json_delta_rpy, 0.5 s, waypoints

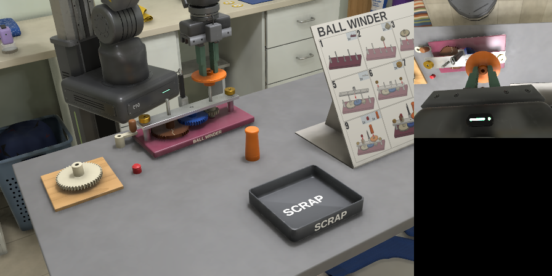R 490 -98 147, 0 0 -100, 32 95 0, 21. Camera 1176 -895 543, -58 65 -48, 77 63 -7

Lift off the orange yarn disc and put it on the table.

{"arm": {"position": {"x": 44.9, "y": 33.7, "z": -4.8}, "rotation": {"roll": 0.1, "pitch": 0.1, "yaw": 0.0}, "grip": 0.00}}
